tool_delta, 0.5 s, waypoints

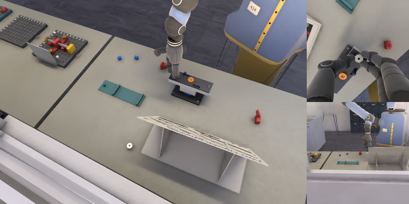R 47 778 639, 0 100 -1, -11 1 99, 13, tips 0 -19 176, 15 17 178, -15 16 177. Base. Camera 1746, -5 85 52, 100 6 0

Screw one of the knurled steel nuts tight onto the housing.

R503503500500500609487t500510496i500492497m500492497 B500500500
